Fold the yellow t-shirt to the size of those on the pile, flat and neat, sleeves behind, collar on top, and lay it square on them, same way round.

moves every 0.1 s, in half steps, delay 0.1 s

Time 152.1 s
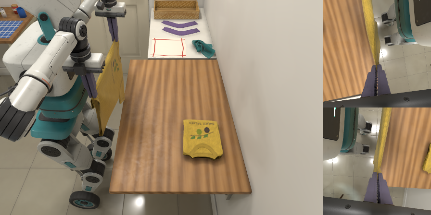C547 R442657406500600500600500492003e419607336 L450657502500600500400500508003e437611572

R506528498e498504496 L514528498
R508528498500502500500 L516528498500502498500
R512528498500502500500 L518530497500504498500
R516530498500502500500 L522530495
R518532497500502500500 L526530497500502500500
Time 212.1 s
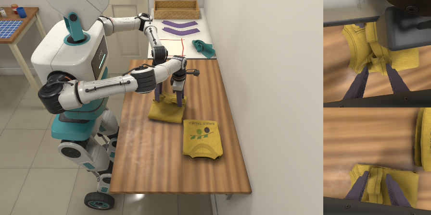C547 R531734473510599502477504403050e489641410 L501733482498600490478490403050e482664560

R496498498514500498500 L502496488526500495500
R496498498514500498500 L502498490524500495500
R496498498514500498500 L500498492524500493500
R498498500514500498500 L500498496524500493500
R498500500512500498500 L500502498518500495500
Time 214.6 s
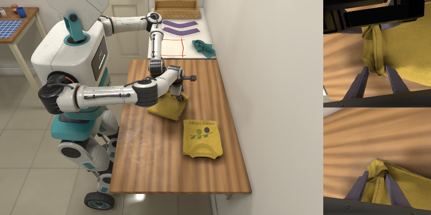C547 R532734486518591537480541411050e491645397 L504734493508593536479536409050e494654542

R503500518 L505500518502500500500
R504496516 L504498516
R502492514 L502494514
R502488512 L502488512
R502484512 L502484512
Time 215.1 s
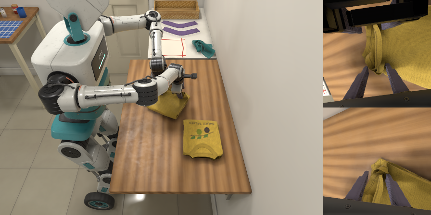C547 R533734491518590539480542412050e491647401 L506734498508593536479537410050e493653546

R504480510 L502482512
R502478510 L502480510
R502476510 L502478508
R502478510 L502478508
R500486506 L502486506
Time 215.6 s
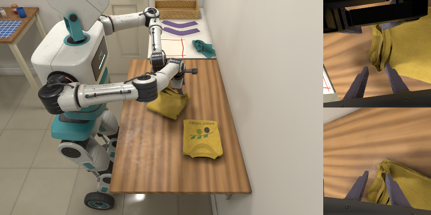C547 R534728494518590539480542412050e491644403 L506728501508593536479537410049e491650550

hold
hold
R502500498
hold
hold
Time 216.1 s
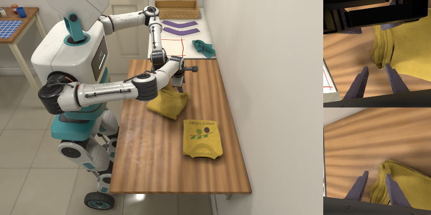C547 R534726495518590539480542412050e491644404 L506727502508593536479537410049e491649550

hold
hold
R498492496498502500500 L498492494498502498500
R494484490498504498497e500472498 L496484490498504496497
R492480488496506498500 L494480488498506496500e502484498
R494482486 L492482486496506496500
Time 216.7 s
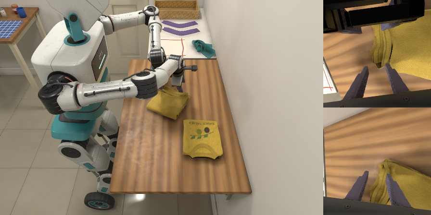C547 R533724493520591537478541412050e491641403 L506724500511593535478537410049e491649550

R494484484496504500500 L492484484496506496500
R492486484496504498500 L492486484498506498500
R490490484496504498500 L490490484498504498500
R489494482496506500500 L489494482496504496500
R491496480494506498500 L489498480494506496500
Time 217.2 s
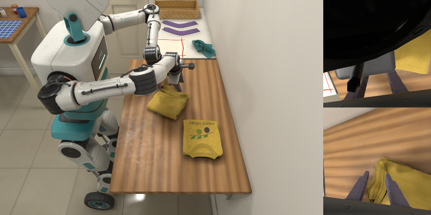C547 R531720489522592533475538411047e490634401 L503721496516594532475535410046e492646549

R489500478492506496500 L489500480492508496500
R487500476492508496500 L487500480492508494500
R487500474492508498500 L487500478492508494500
R487500472492508498500 L485500476492508496500
R487502470492506496500 L485502476494506496500
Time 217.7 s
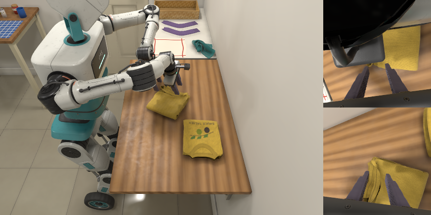C547 R528720482527593525469533411047e489628400 L500720490522595523469529410046e492647549

R485502468492506496500 L485502474494506494500
R485502466492508496500 L483502472492508494500
R485502464492508496500 L481502473492508494500
R483502464492508498500 L481502473492508494500
R483504462492508498500 L481502471492508496500
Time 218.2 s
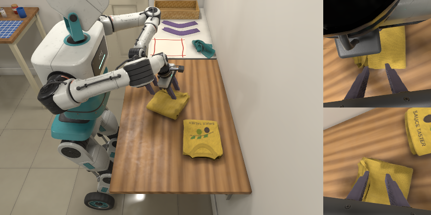C547 R524720473532593516465528411047e487622398 L495721483529595515464525410046e493648546

R483504460492506496500 L481502471492508496500e507498482
R481504459490506496500e492478496 L479504469492508494500e509502476
R481504457490508496500 L479504469494506494500
R481506457492508496500 L477504467492508496500
R479508453492508498500 L477508467492508496500
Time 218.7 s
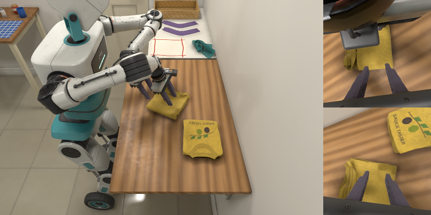C547 R519722462536593506459522411047e485617396 L490722474534594506459521411046e496649540

R479506451492508498500 L477506465492508494500
R479508455492506496500 L477506465494506494500
R487506472 L485504478496504496500
R496502490498502500500 L496502494498502500500
hold
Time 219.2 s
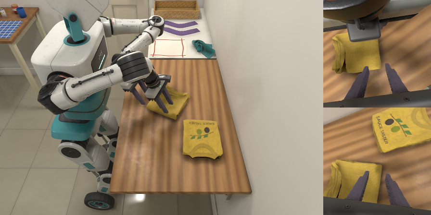C547 R514723451539592499455518412047e484614394 L485723466538592499455518412046e498653531

R500500502 L500500500
hold
hold
R506514498 L506514498
R510526496 L512526496
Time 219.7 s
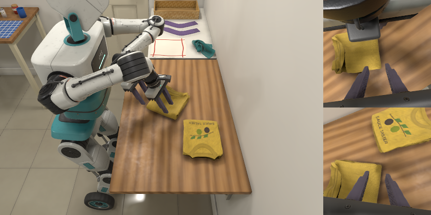C547 R514723451538592499455518413047e484614394 L485723466538593498455517412046e498653532

R514530496498500502500e506514512 L514530496498500500500
R512528496e506514512 L512528498
R510526498498500500500 L510524498498500500500
R510524496498500500500 L510524496498500502500
R508522498 L508522496
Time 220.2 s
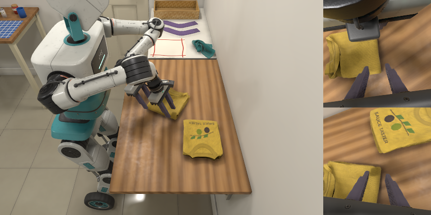C547 R517731450537593497454516412047e486618396 L488731465537593497455516412046e497657533

R506520498 L506520498498500500500
R504518498 L504518498
R504518498e508524494 L504518500
R504516500e508526492 L504518500
R502516500e508528492 L504516498
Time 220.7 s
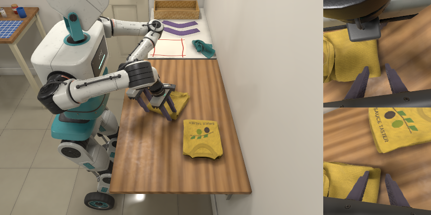C547 R519737450537593497454515412047e488623396 L490737465537593497455515412046e496660534

R502516500 L502514498
R502514498 L500514500
R502510498 L500510500
R502506500 L502506500
hold
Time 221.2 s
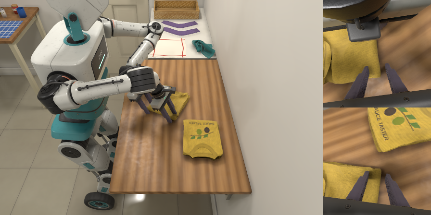C547 R519740450537593497454516412047e489628395 L490740464537593496455515412047e496662534

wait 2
R502504502500500500493 L502504502500500500494
R502504502500500500489 L502504504502500500489
R504504504502500500500 L504504504e502494494
R504504506504500498485e504516488 L504504506502500500488
R502504502 L502504504502500500500
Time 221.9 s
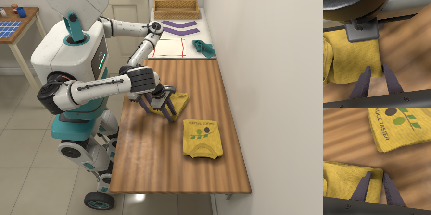C547 R520740450537593497455516412036e489628395 L490740465537593497455516412036e496662533

R502504502502500500494 L502504504502500500494
R502504504502500500500 L502504504502500500500
R502506502502500500495 L502506504502500500495
R502506502 L502506504
R500506502502500500496 L500506504502500500496
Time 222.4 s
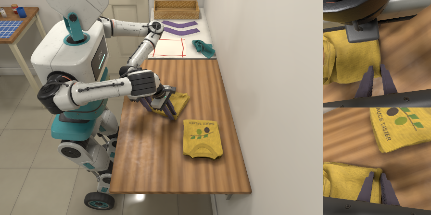C547 R520740451539592500455519413021e490630393 L491740466538592499455518413020e496661533

R502506502504500498500 L502506506504500498500
R502506502504500498495e502512488 L502506504506500498495
R502504504504500498500e502512488 L502506506506500498500
R502506504504500498496e502510490 L502506506506500498496
R502506506506500498500e502512488 L502506508506500498500
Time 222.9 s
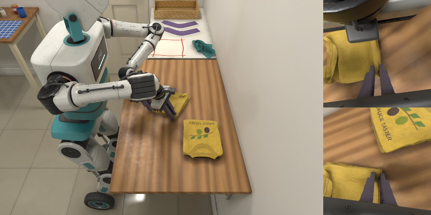C547 R521740452541591503455523414013e490632391 L492740467541591503455522413013e497661531

R502506504506500498496e503522482 L502506508506498500496
R500506504506498498500e501520478 L502506506506498500500
R500508504506500498500e501522480 L502508506506500498500
R500506504506500498500e501524480 L500506506506500498500
R500508502504500500500e501524482 L500506506506500498500
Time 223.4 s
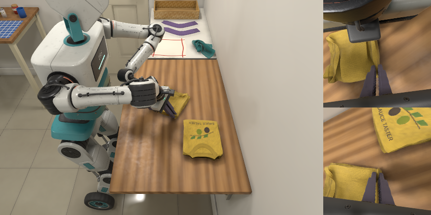C547 R521740453544590508456529415008e490636386 L492740467543590507456528415007e498661527

R500508500502500500500e500520484 L500506504
Re500516488
L500504504502500502500
hold
hold
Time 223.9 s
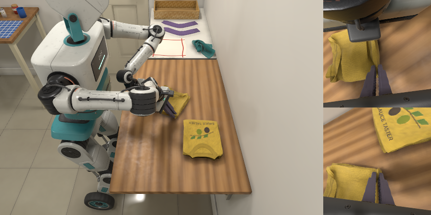C547 R521740453545589510457531416007e490640383 L492740468544589510457531415007e498662525

hold
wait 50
R500494508498500502500 L500494508498500502500
R502482514 L502482514496500502500
R504476516496498502500 L505476518496498502500
R506472514494498502500 L504472516496498504500
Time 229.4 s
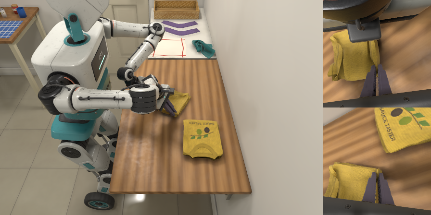C547 R522737455544589509457530415007e490638384 L493737470543590508456529415006e498660528

R506470514496500502500 L504470512
R506470514496500502500 L506470510496500502500
R508468510496500502500 L508468508496500502500e495474524
R508468510496500502500 L506468508496498502500e497470524
R508468508496498502500 L506468506496498502500
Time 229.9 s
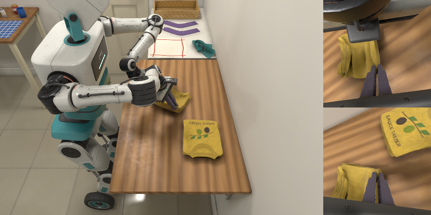C547 R524728458542591505456525414007e490633388 L494728473541591505456525413006e496654536

R508466506496498502500 L508468506496500502500
R508464504496500502500 L508466504496500502500
R508466502496500502500 L508466502496498502500
R508464500496498502500 L508464500494498502500
R510464500494498502500 L510462498492498502500
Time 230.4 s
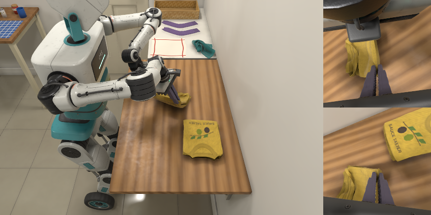C547 R526719459539592502457521412007e489629389 L496719474539592502457520412006e495648543

R512462498492498502500 L510462498492498504500
R510460498492496502500e494476508 L510460498492496504500
R512458498494496504500e494476508 L512458496492496502500
R514458498494498504500 L512458494492496502500
R514458496492498502500 L514458494492498504500
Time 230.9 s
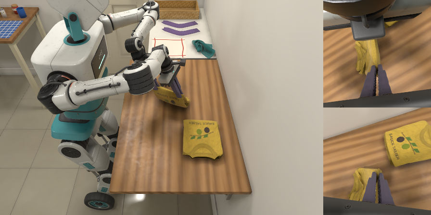C547 R529708459537593497459514410007e488623391 L499708473536593496459512410006e492642549

R516456496492496502500 L514458494492498504500
R516458496494496502500 L516458492492496504500
R516458496494498502500 L516458490492496504500
R518458495492498502500 L516460490492498504500
R520460495492496504500 L518460489490498502500
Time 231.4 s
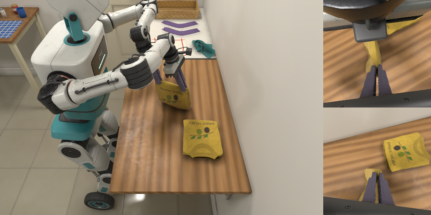C547 R533696458534594492461507408007e486618393 L503696471533594490461503408006e490638552

R522460491492496504500 L520460487490494502500e494482504
R524458485492494502500 L519458481490492504500
R523458481492492502500 L521456475490494504500
R527456477490492502500 L525456469490494502500
R529456473490494502500 L527458463490492502500
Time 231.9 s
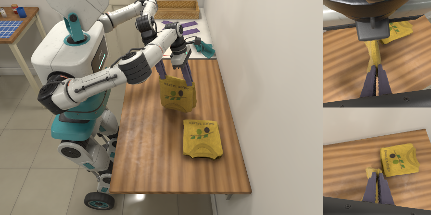C547 R540684454532594487466498406007e485616396 L509684466530594482466493406006e489634552

R529458467492494502500 L527458459488492504500
R529462463492492502500 L527462457488492502500
R531466461490492502500 L527466453490494502500
R529474461490492502500 L527474451490494502500
R529482459490494502500 L527482451488492502500
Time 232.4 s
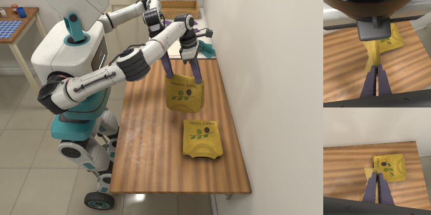C547 R548674445530593481473489404007e484613396 L516674454529593476473483405006e492630544

R529488457490494500500 L525488449486492502500
R527492455488494500500 L524490445484494502500e509500472
R527494447488494502500 L526494441484494502500
R526494443488494502500 L526494435484494502500
R526496437488494502500 L524496431484494502500
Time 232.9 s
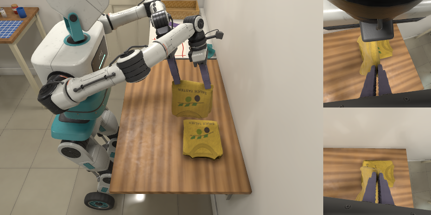C547 R555671432530592474479479404007e484614395 L524671439528590466480470407006e495630535

R526496435488494500500 L524494427484494500500
R524496435486494500500 L524494427484494500500
R522496435486494502500 L522496427484494502500
R522496435488494502500 L518498429484494502500
R518498437488494502500 L518498431484494502500e503504462
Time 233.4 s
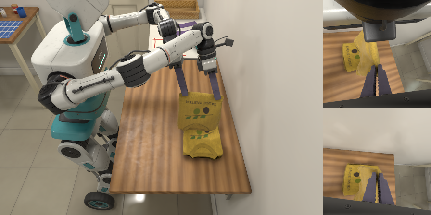C547 R562670414530589465485468407007e484615390 L530670419528585455486457411006e499633522

R514498442488494502500 L514498438484494502500e503506464
R511500448488496502500 L510496444484494500500e501508472
R509500452488496500500 L509498450486496500500e501510472
R507500456490498500500 L507500454490498500500
R507498458490498500500 L505500454490498500500
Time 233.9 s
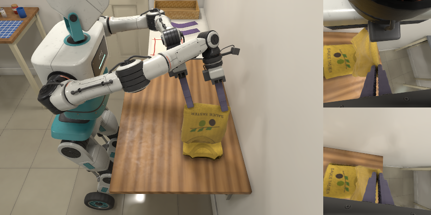C547 R566669399530585457490457410007e484615385 L534669403529579445491446417006e499635511

R507502458490498500500 L505500454490498500500
R505502460492500500500 L505500456492498500500
R503502460492500502500 L505502458492500500500
R503502460490498502500 L505502460490500500500
R505502464490498500500 L505502462490498500500
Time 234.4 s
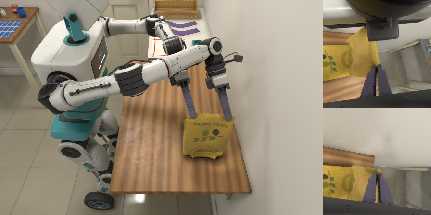C547 R567670387530581450491450414007e484615381 L535670390529574440492439421006e499638502

R503502466490500500500 L503502464490498500500
R501502466490500500500 L501504464490498500500
R501504468490498500500 L501506466492498500500
R501506468490498500500 L501506470492498500500
R501506470492498502500 L499504472490500500500e498506490
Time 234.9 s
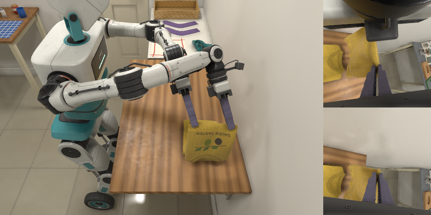C547 R568671378530576443493442419007e483616378 L536671380529569434494433426006e498641496

R499506476492498502500e498498494 L499504476492500500500
R500502486 L500502486494498500500
hold
L500502500
R500500500
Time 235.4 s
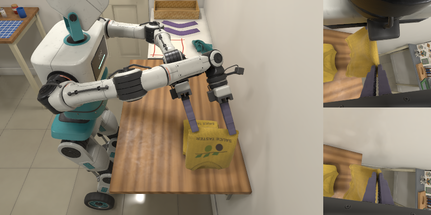C547 R568672373530574440494439421007e483616376 L536672376530566431495429430006e498642494

hold
hold
hold
hold
hold
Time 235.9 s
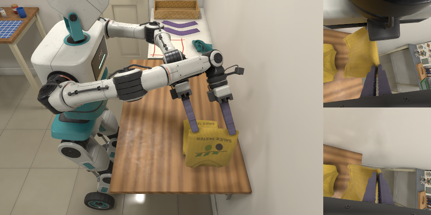C547 R568672373530574440494439421007e483616376 L536672376530566431495429430006e498642494

hold
hold
hold
hold
hold
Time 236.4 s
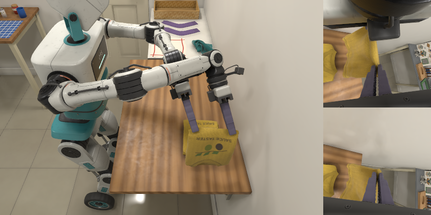C547 R568672373530574440494439421007e483616376 L536672376530566431495429430006e498642494

hold
hold
hold
hold
hold
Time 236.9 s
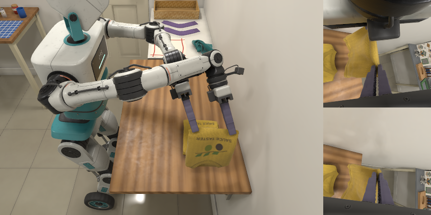C547 R568672373530574440494439421007e483616376 L536672376530566431495429430006e498642494

hold
R500514496 L500514496
R498528490 L498528492
R498534490 L498534490
R498532494 L498532494
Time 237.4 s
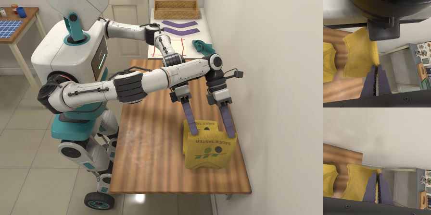C547 R568676372530574440494439421007e483617375 L535676375530566431495429430006e497644494

R498530496 L498530498
R498528498 L500526498
R500526500 L500526498
R500524500 L498526500
R498522502 L498522502
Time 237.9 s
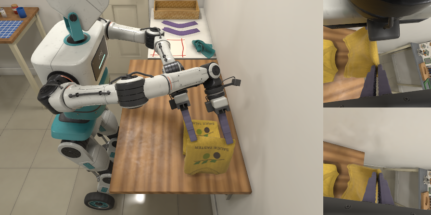C547 R568684371530574440494439421007e484620373 L535684374530566431495429430006e497648493

R498520504502500500500 L498520504
R500520508 L498520508
R500520512502500500500 L500518512
R500518516502500500500 L500516516
R501516518502500500500 L500516516
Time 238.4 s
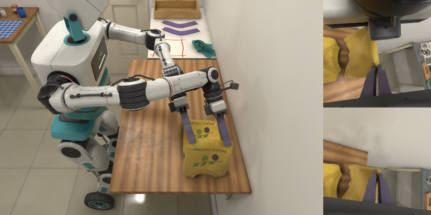C547 R567690373530575441494440420007e485623373 L535689376530566431495429430006e498652495

R501514518502500500500 L500516516
R501512518502500500500 L501514518
R501512518504500500500 L503512520502500500500
R501510522506500500500 L501510520
R503508524506500498500 L501510524504500502500
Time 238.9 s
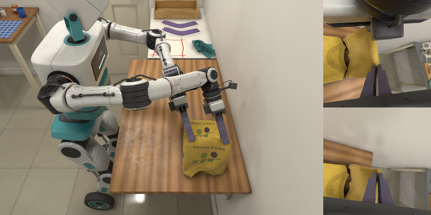C547 R567693378530577443494442419007e486625376 L535693381530566431495429429006e499654500

R503508526504500498500 L501508526
R503508526504500500500 L503506528502500500500
R503506528506500500500 L503508530502500500500e505494524
R503506530506500500500 L503508530504500500500
R503508530506500500500 L503506528
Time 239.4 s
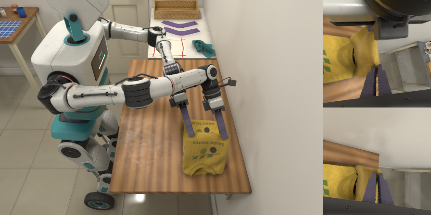C547 R568695386531579447493447416007e487626379 L536696389530568433495431427006e499654506

R501508528506500500500 L503508528502500500500
R501510528 L501510528502502500500
R503512528506500500500 L503512528504500500500
R503514528508500500500 L503514528
R503516526506498498500 L501516526502500500500
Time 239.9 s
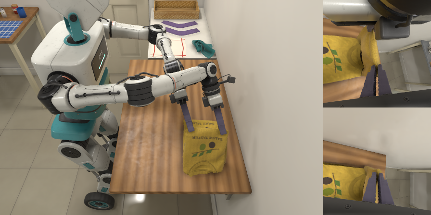C547 R569698394531582452493452413007e488628383 L536698397530570435495433426006e500655513

R503518526506498498500 L501518526502500500500
R503520526506500500500 L503520526504500500500
R503520526506500500500 L503520526
R503520526508500500500 L503522526502500500500
R503522528508500500500 L503522526502500500500
